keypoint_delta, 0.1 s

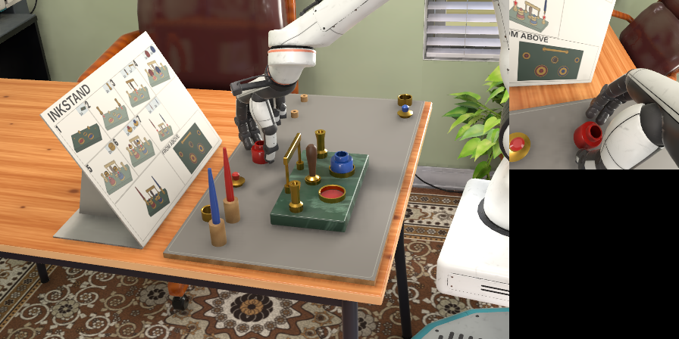R -48 730 1369, 0 100 0, -44 0 90, 54, tips 21 29 177, 34 104 178, 9 105 178, -14 57 94, -31 56 85. Camera 1513, -4 50 87, 100 8 0

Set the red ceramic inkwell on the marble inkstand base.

R500500500498499503503499495t500502500i500498500m500498500r500500499l500500499
